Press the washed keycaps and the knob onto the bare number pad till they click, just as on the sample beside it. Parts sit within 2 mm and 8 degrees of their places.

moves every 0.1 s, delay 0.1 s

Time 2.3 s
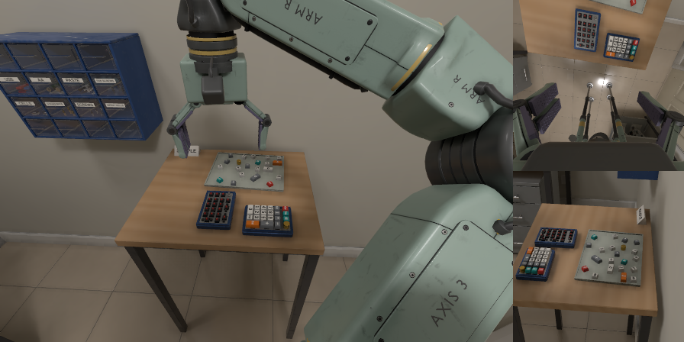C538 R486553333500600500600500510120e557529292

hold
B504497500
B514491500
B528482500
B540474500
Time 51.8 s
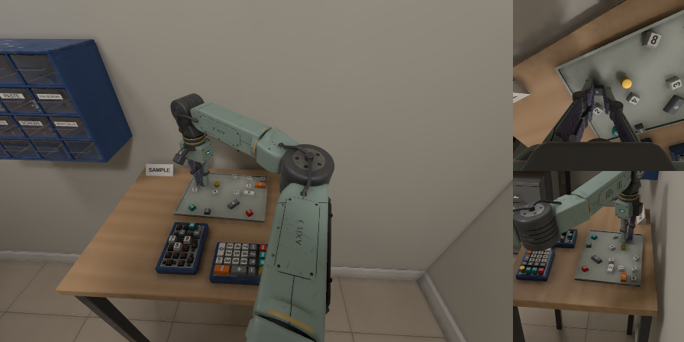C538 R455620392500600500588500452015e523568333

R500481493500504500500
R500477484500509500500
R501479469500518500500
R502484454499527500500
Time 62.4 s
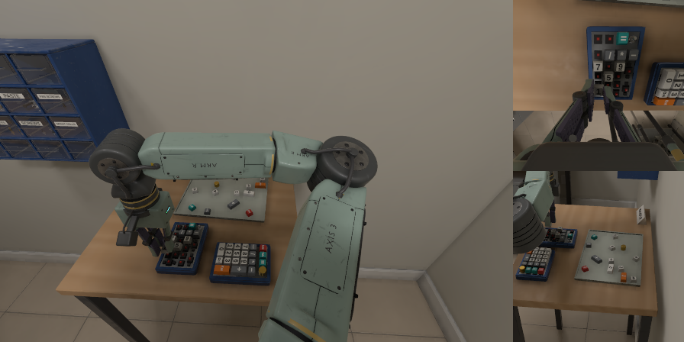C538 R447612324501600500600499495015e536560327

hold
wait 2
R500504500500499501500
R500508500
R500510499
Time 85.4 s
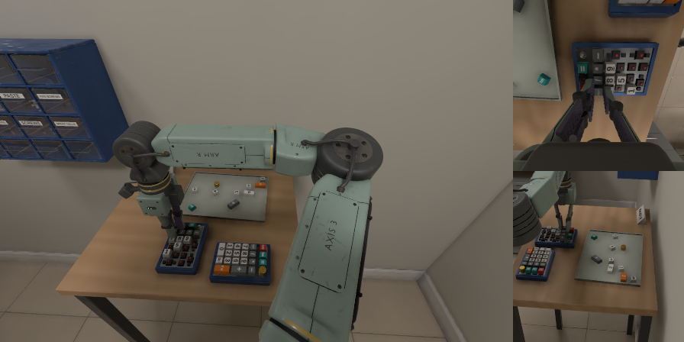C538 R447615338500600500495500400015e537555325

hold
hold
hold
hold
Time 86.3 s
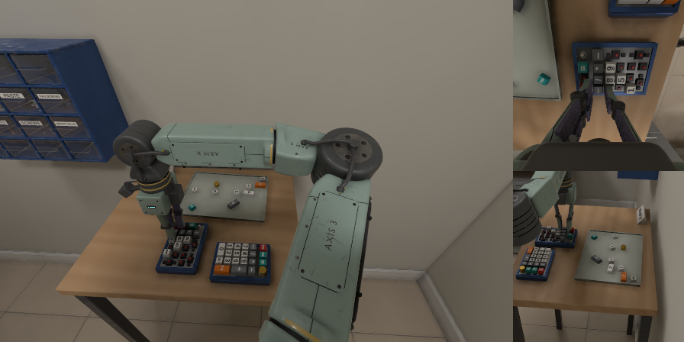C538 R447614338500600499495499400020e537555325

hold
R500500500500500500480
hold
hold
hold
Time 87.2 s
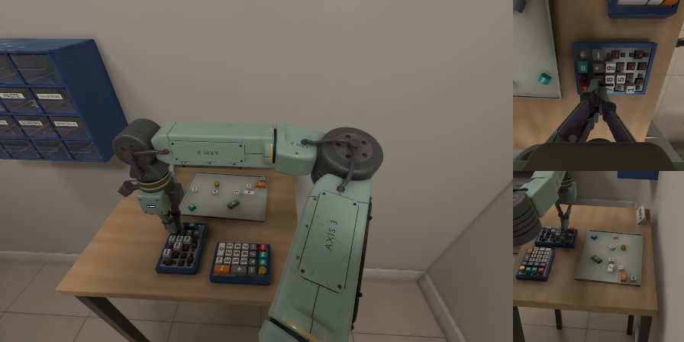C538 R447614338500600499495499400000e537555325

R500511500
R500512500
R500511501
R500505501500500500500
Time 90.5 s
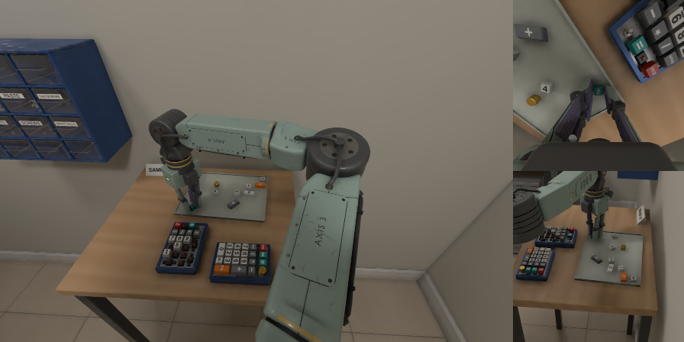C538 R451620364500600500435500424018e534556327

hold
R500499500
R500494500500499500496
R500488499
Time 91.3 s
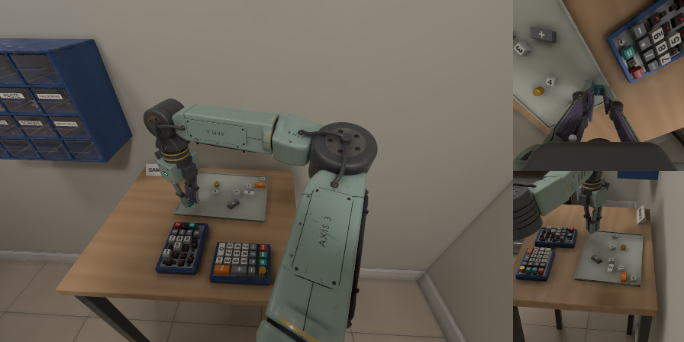C538 R452611359500600500449500414015e535552325

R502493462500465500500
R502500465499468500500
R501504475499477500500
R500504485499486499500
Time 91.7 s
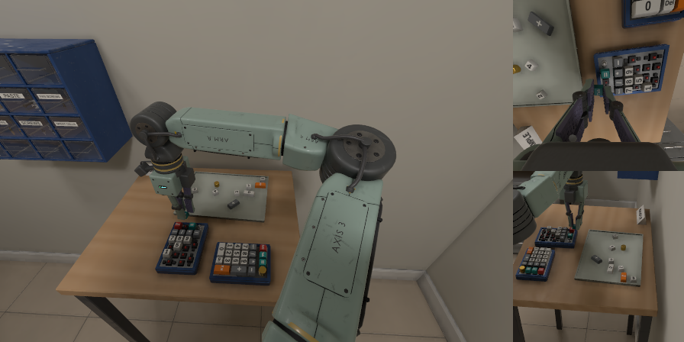C538 R452610345500600500490500401015e540553323

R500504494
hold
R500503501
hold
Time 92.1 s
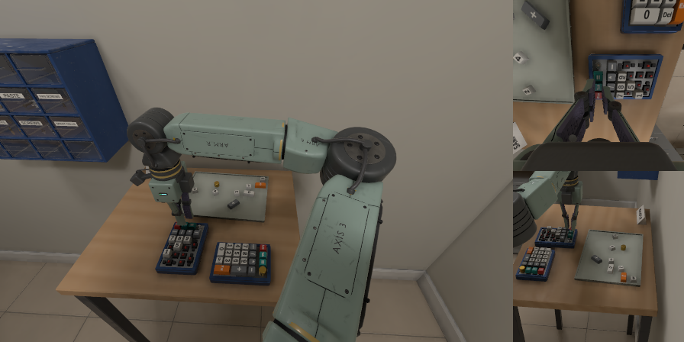C538 R452611344501600500495500400011e540554323

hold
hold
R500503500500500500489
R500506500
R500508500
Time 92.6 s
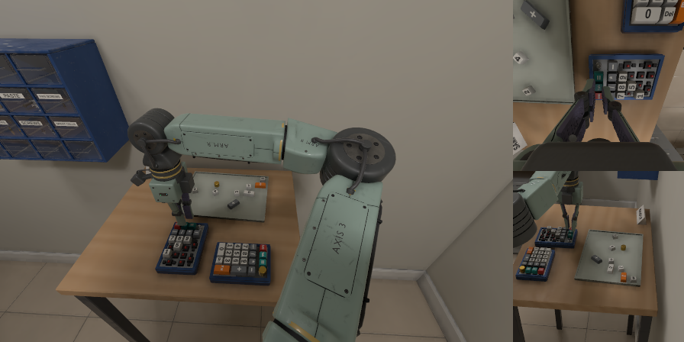C538 R452612344501600500495500400010e540554323

R500507500
R500509500
R500510500
R500511500
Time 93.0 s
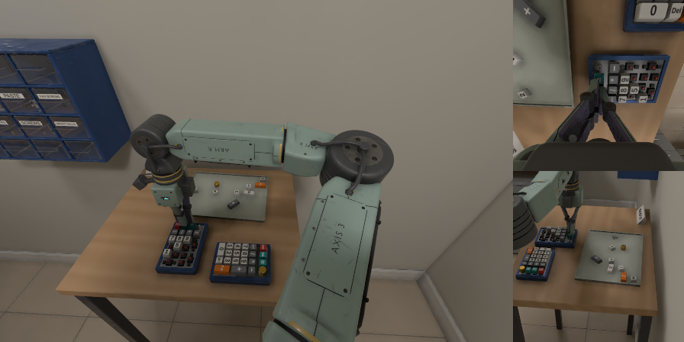C538 R452615344501600500495500400000e540556324

R500511500
R500505500500500500500
R500498500
R500497500
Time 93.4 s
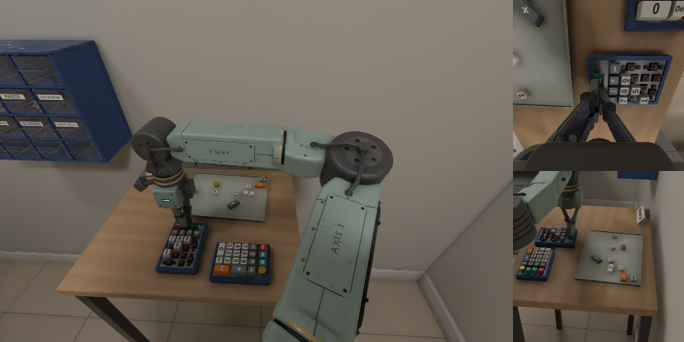C538 R452615344500600500495500400000e540556324

R500497500
hold
hold
hold
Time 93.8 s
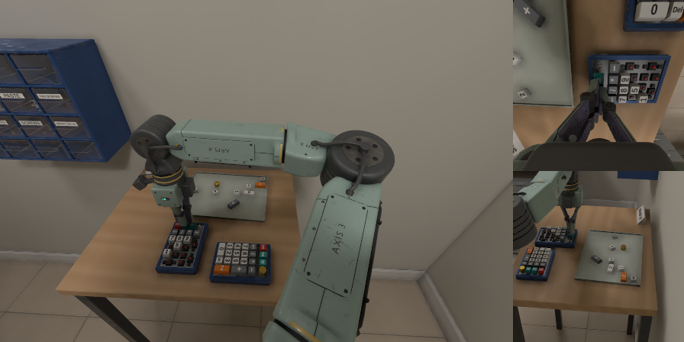C538 R452615344500600500495500400000e540556323

hold
R500498500
R500495501
R502492506
R505490515500501500521
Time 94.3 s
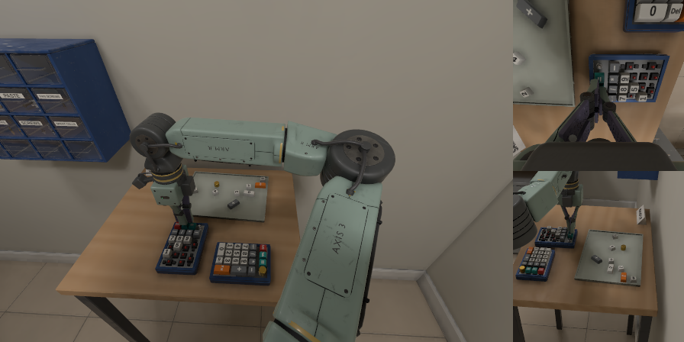C538 R452613345500600500495500400000e540555323

R510491531500502500500
R514494545500503500500
R518497556500504500500
R519499562500505500500
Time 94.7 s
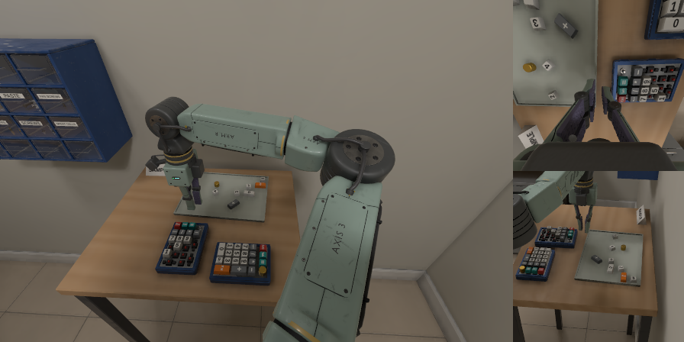C538 R458610362500600500491500400019e540556324

R520503564500505500500
R519508559501504500500
R515510546501503500500
R511511533501502500500
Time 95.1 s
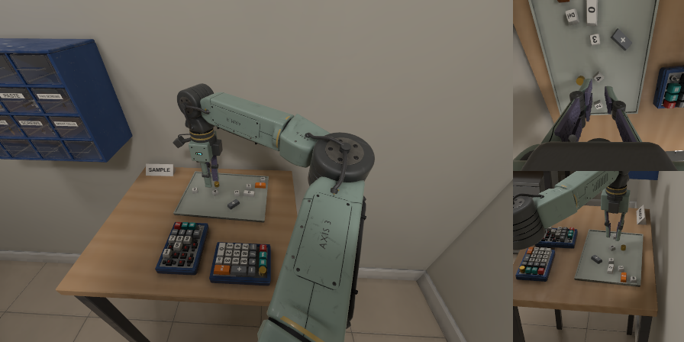C538 R465612385500600499485499401021e534559328

R506510519
R502509508
R500506501
R500504500
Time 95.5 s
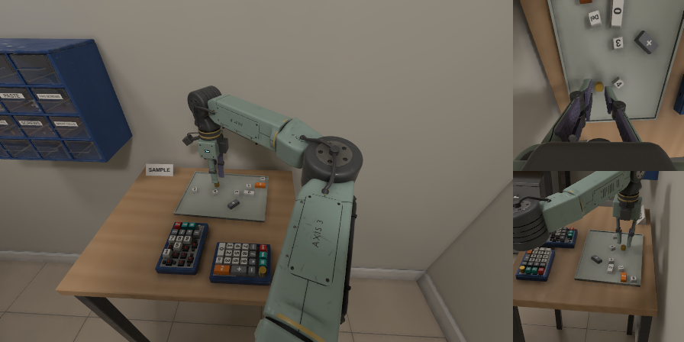C538 R467616390500600499484499401021e533561329

R500502500
hold
hold
hold
R499505499
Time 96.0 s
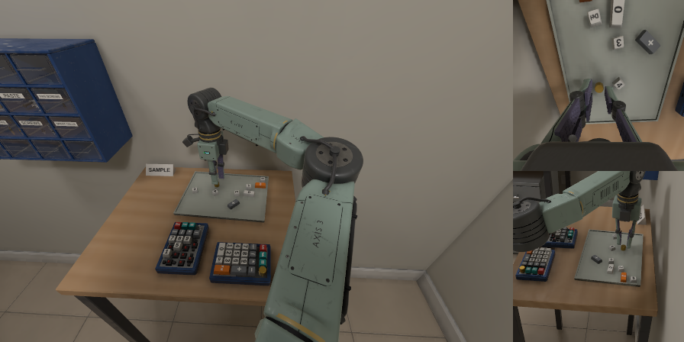C538 R467616390500600500484500401021e533562329

R498510499
R499510499500501500500
hold
R500501500
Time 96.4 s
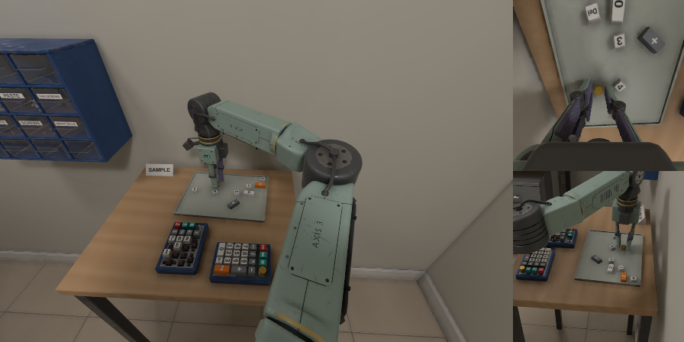C538 R467619390500600500483500401021e533563329

hold
R500500500500500500491
R500500500
hold
hold
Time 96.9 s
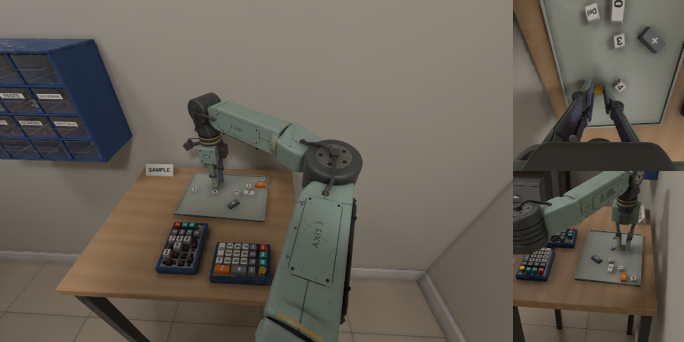C538 R467619390500600500483500401015e533563329

hold
R500500500500500500496
R500497500
R500492500
R499485497
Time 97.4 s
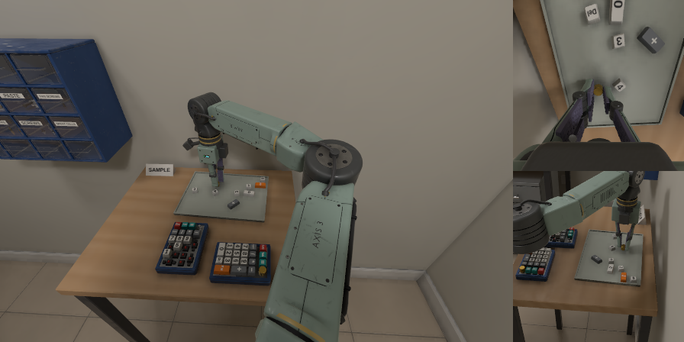C538 R467618390500600500483500401015e533562329

R499478491500499500500
R498477480500498499500
R497481466500497499500
R495488455500497500500
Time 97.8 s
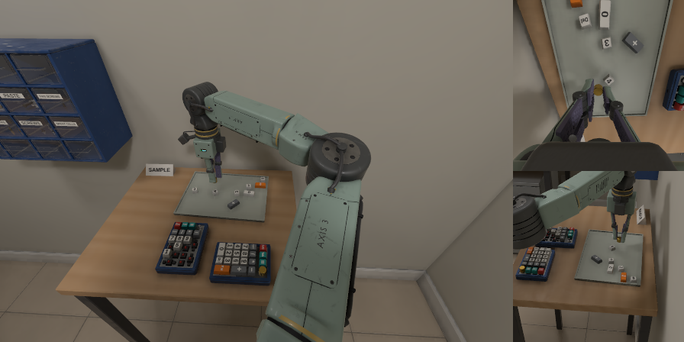C538 R466610384500600500485500401015e534559327

R495495448499497500500
R495499445499496500500
R494500443499496500500
R494501445499496500500
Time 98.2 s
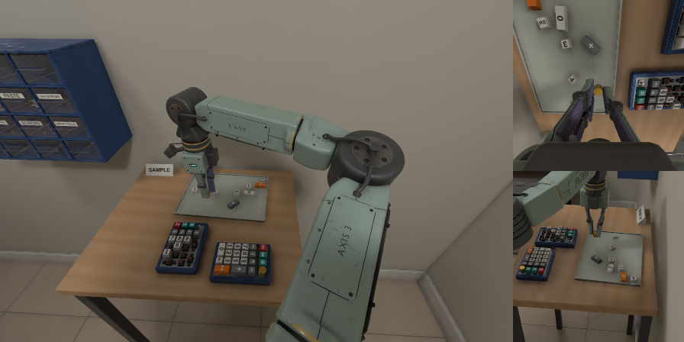C538 R463608360501600501491501400015e545554320

R495502452499497500500
R496504464498497501500
R497504479
R499504490
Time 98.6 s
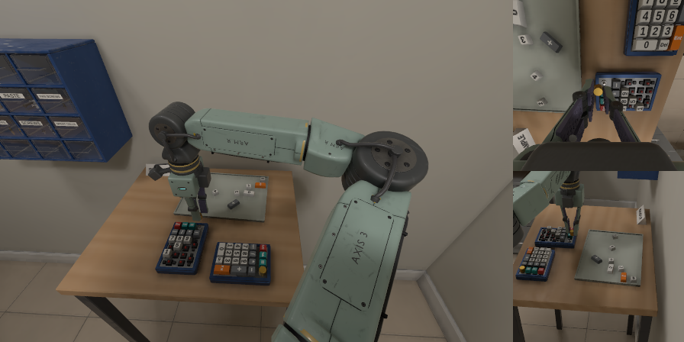C538 R462609345500600501495501400015e548553318

R500504496
R500503499
R500502500
hold
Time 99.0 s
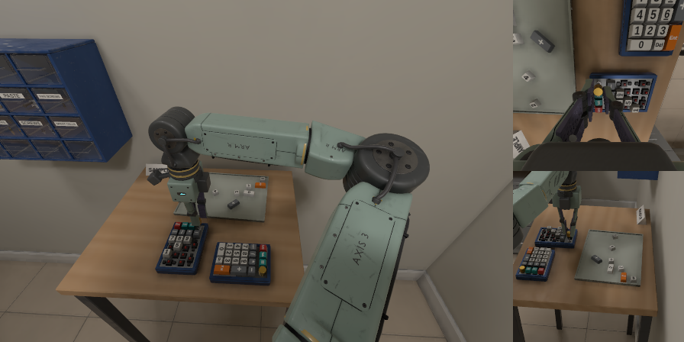C538 R462610344500600500495500400015e548554318

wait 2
R500505500
R500509500
R500511499
R500509500501500500500
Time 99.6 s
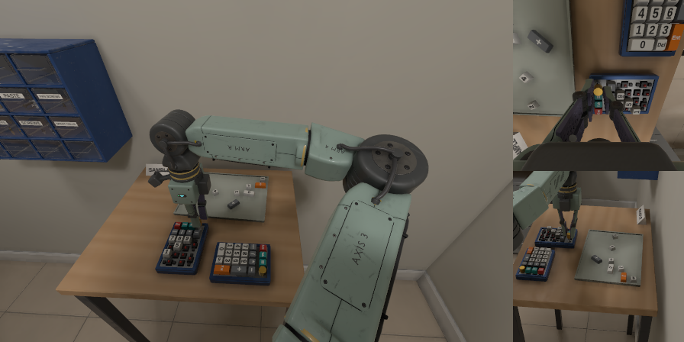C538 R462613344500600500495500400015e549555318

hold
R500502500500500500510
R500500500500500500505
hold
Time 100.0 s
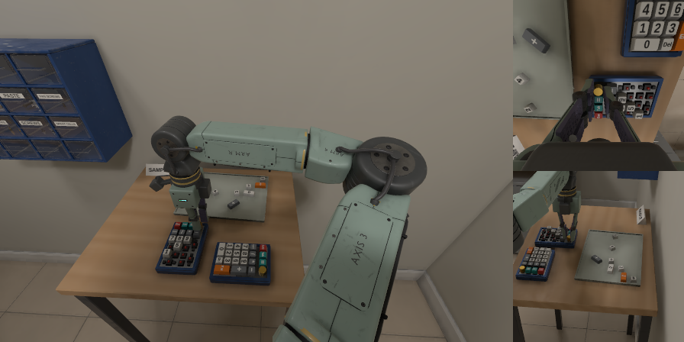C538 R462615344500600500495500400019e549556318

hold
hold
R500497500
R500495500
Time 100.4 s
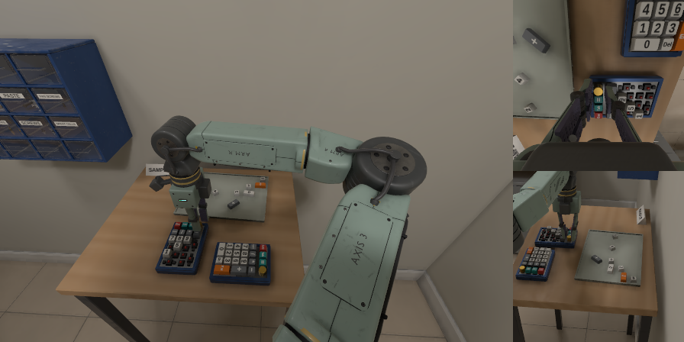C538 R462614343500600500495500400020e549555318

R500496500
hold
hold
R500500500500500500480
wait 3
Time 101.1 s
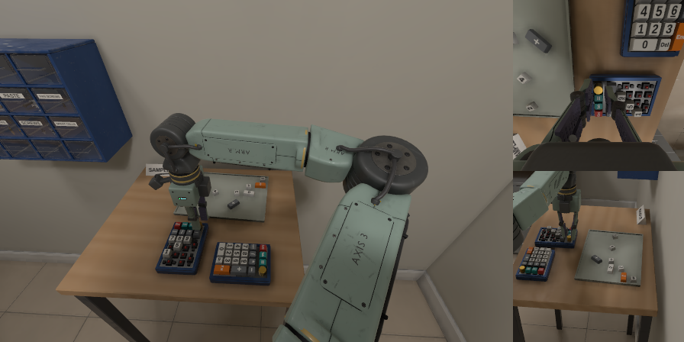C538 R462613343500600500495500400019e549555318

hold
hold
hold
hold
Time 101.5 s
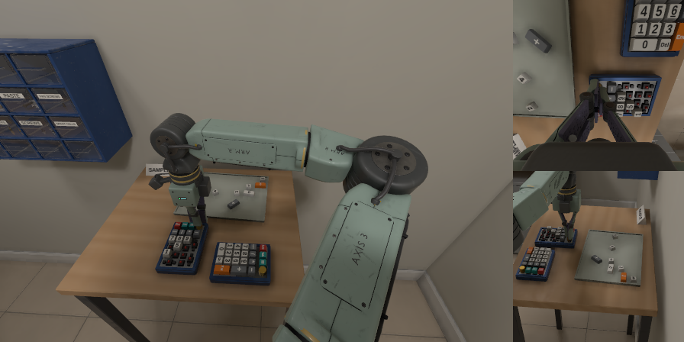C538 R462613343500600500495500400000e549555318

hold
R500505500
R500510500
R500512500
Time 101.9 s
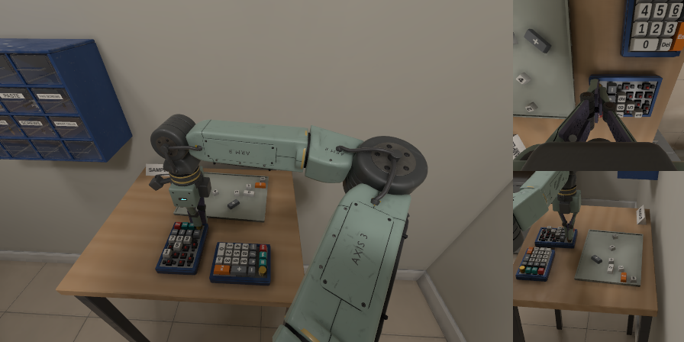C538 R462615344500600500495500400000e549556318

R500512500
R500505501
R500499501
R500497500
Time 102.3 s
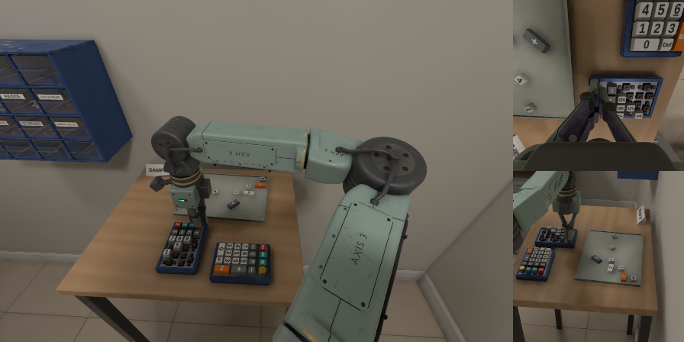C538 R462615344500600500495500400000e549556318

hold
hold
hold
R500498501
R500496501
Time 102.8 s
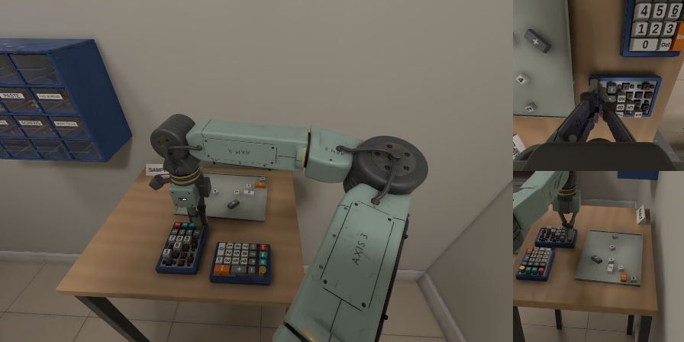C538 R462614343500600500495500400000e549555318

R503493505
R507492512500499500521
R515492525500498500500
R522494536500498500500
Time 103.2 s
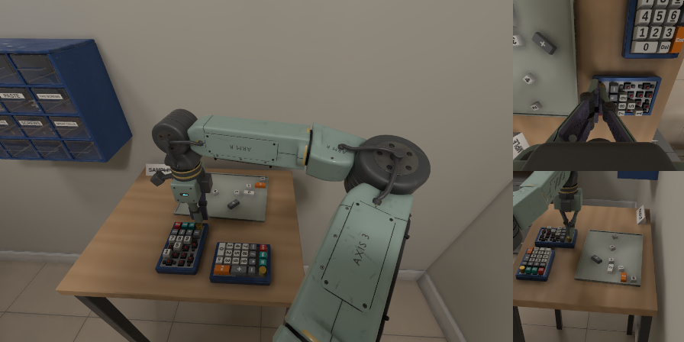C538 R463611346500600500495500400000e549554317

R528497545500497500500
R531500550500497500500
R531504549500497499500
R530508547501497499500
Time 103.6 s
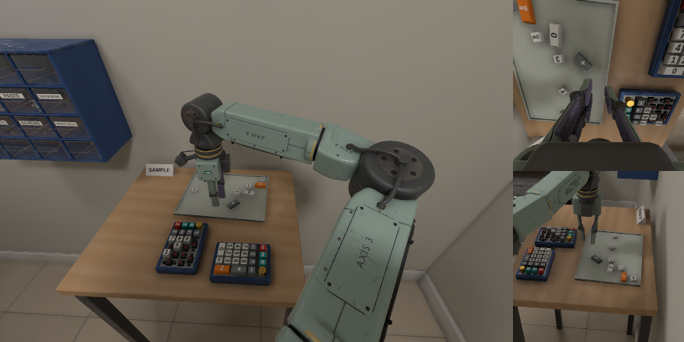C538 R475610365500600500499500400021e551558317

R523511537501497500500
R517513527501498500500
R509512515
R503510506
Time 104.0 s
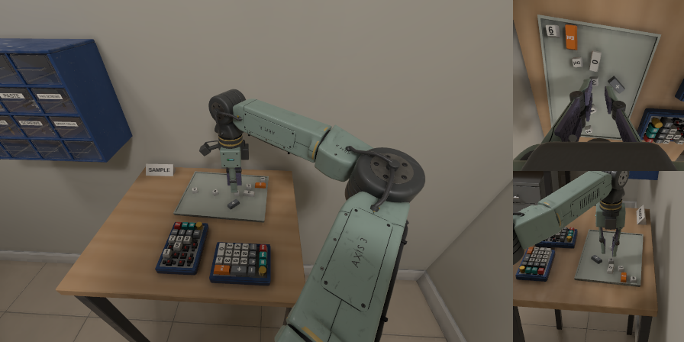C538 R484614379500600499503499400021e551561318

R500507501
R500504500
hold
hold
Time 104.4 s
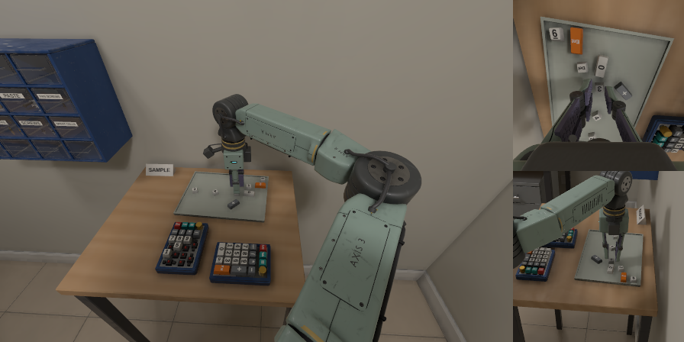C538 R485617380500600500503500400021e551562319

hold
R499506499500499500500
R499511498
R499510499
R499505500500500500491
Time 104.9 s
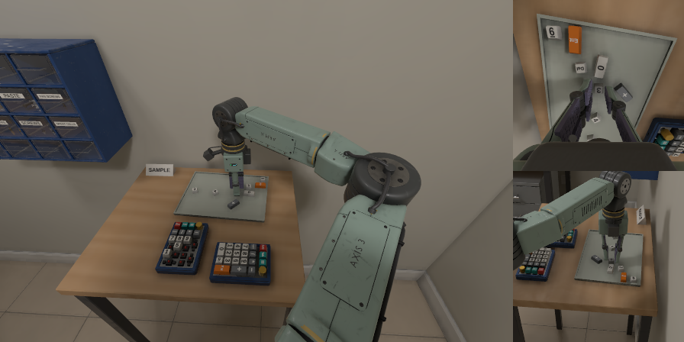C538 R484620380500600500504500400021e551564319

hold
hold
hold
R500499500
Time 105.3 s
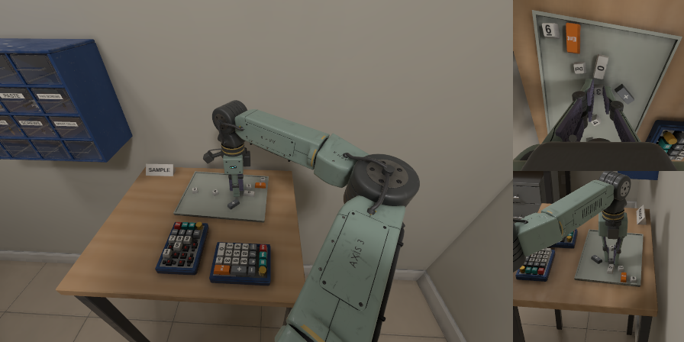C538 R484620380500600500504500400015e551564319

R500494500500500500496
R500488499500501500500
R497481493500506500500
R493477485500512500500
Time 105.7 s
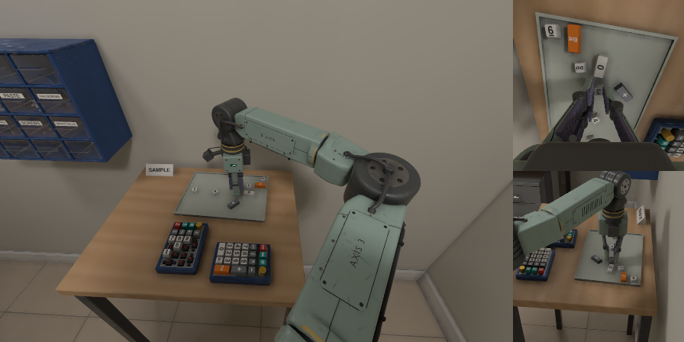C538 R484618379500600500503500400015e551563319

R485478470500525500500
R478484455499538500500
R473492446499545500500
R470497442499550500500
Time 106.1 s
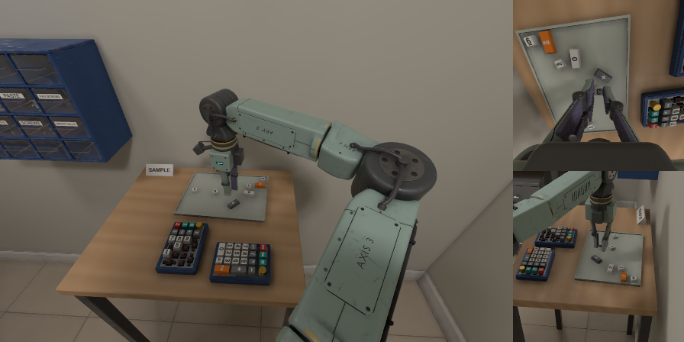C538 R477609365500600501462501407015e552553315

R470500440499552501500e497477492
R469500438500553501500e493476493
R470502439500551501500e493491501
R472503444499546501500e489506511
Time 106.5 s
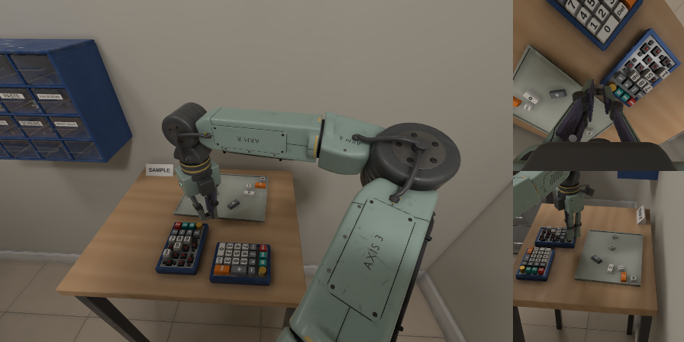C538 R465609340501600502410501457015e550544312

R478504457498537501500e490512514
R484504470499526500500e490511513
R491504484499514500500e493509509
R496503494
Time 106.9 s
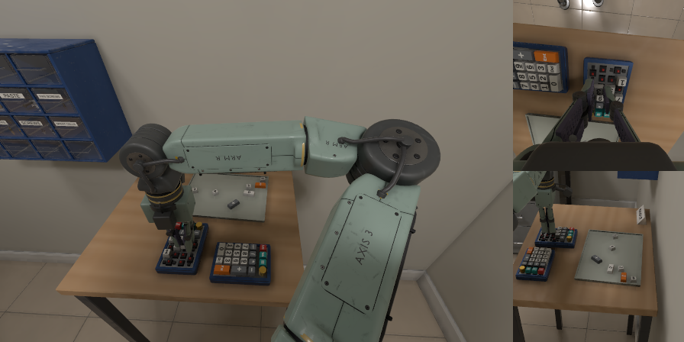C538 R457610325501600501400501500015e547548316

R499503499
R500502500500500501500
hold
R500500500
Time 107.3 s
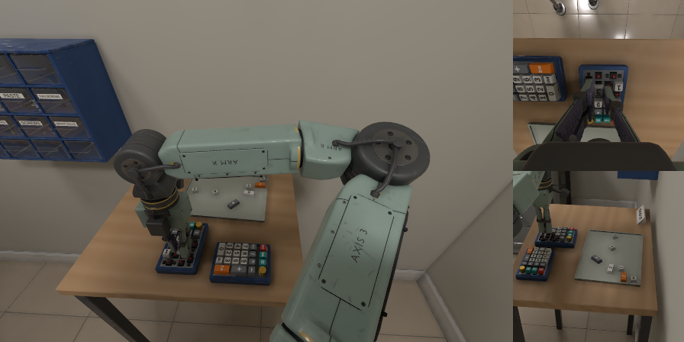C538 R456612323500600500400500505015e546549317

hold
hold
R500504500
R500509500
R500510500
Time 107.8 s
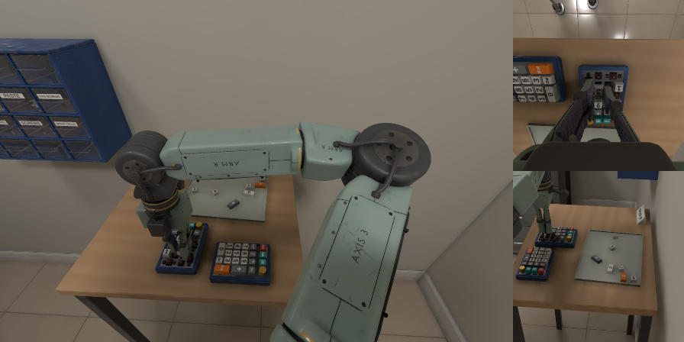C538 R456613323500600500400500505015e546550318

R500508501
R500508500
R500509500
R500511500
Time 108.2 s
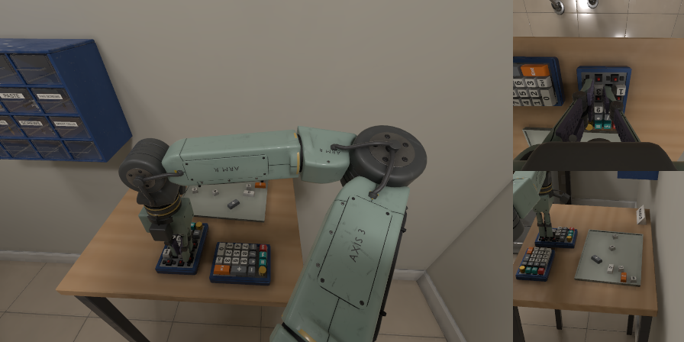C538 R456616324500600500400500505015e546551318

R500512500
R500507500
R500502500
R500500500
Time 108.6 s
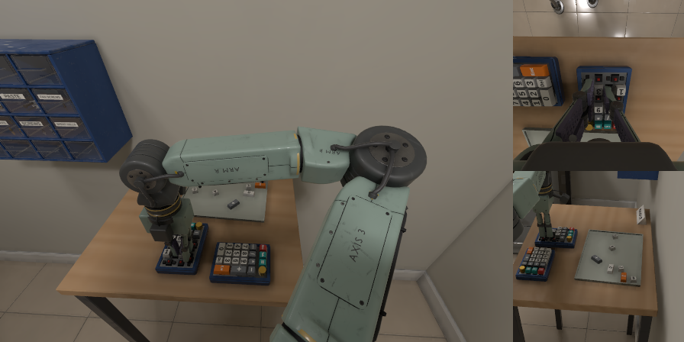C538 R456616324500600500400500505015e546551318

hold
hold
R500500500500501500510
R500500500500501500505
hold
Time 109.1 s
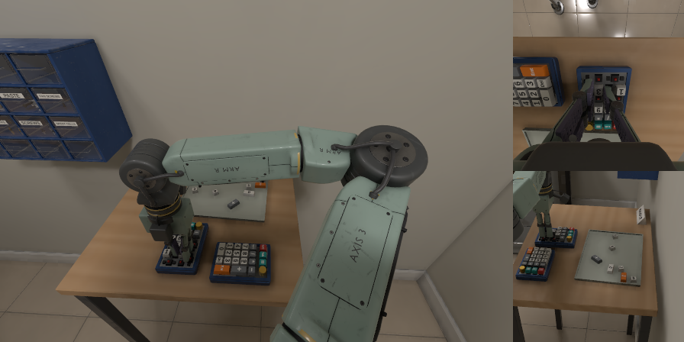C538 R456616324500600500400500505020e546550318

hold
hold
R500497500
R501493501
R504490506
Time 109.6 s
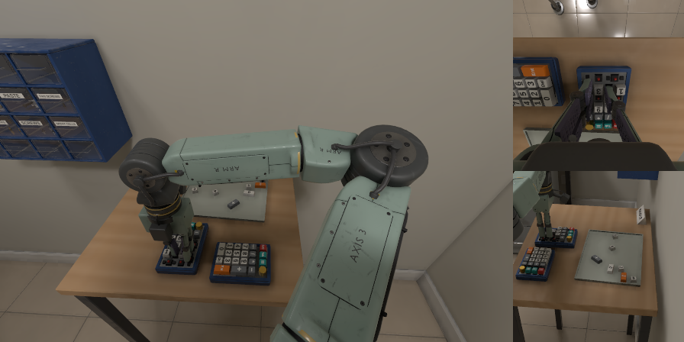C538 R456615324500600500400500505020e546550318

R509488514500501500520
R520488529500502500500
R529491543500503500500
R537496553500503500500
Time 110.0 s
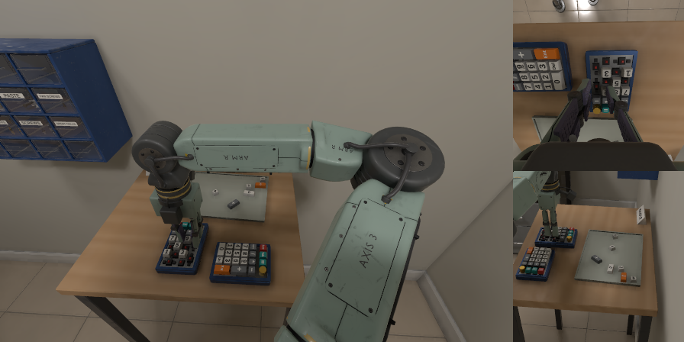C538 R463610335500600500400500508034e552551314

R540499559500504499500e517513492
R541500560500504499500
R542501562501504499500
R541504561501504500500
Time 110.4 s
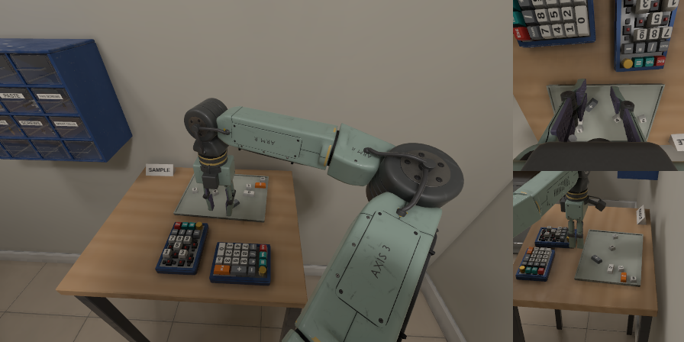C538 R480610359500600499401500513040e557555312

R538508555501504500500
R531511546501504499500
R522513532
R511512517
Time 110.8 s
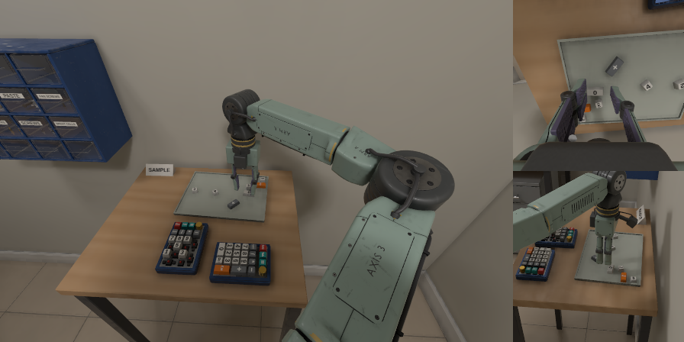C538 R493614378500600499402500518040e556559313

R504510507501500500500
R499506502
R499504500
R499503499
